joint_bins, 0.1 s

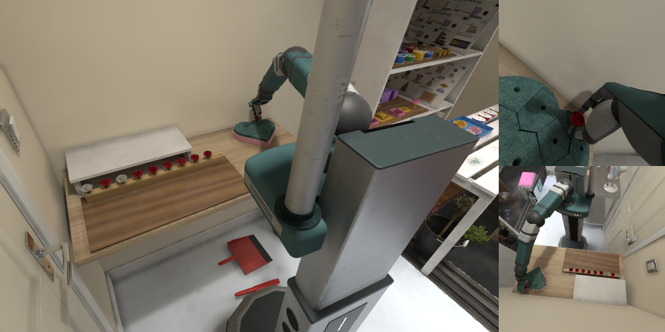R joints 14 82 48 12 -15, 790 -179 69, -1 -16 -99, 100 -4 0, 16, tips 16 25 124, 15 69 125, 7 44 69. Torso joints 833. Base. Camera -331 417 734, 70 -36 -61, -41 -91 6

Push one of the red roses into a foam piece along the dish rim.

128 128 128 128 128 33 128 128 128 128 128 128 128 128 128 128 128 128 128
